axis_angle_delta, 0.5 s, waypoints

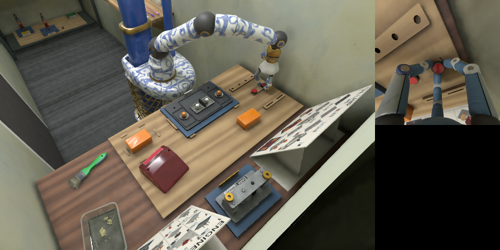R 519 327 798, 0 -1 -100, 87 49 0, 26, tips 0 -20 147, 20 11 147, -18 10 147. Base. Camera 961 -518 1574, -49 37 -79, 63 78 -2

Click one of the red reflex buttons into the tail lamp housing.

position: -1.7 -2.4 3.1; rotation: 0.87 0.48 0.13 0.4; gripper: 1.0; thumb: 0.0 0.8 -0.3; index: -0.9 -0.6 -0.4; middle: 0.7 -0.4 -0.4
base: 0.0 0.0 0.0
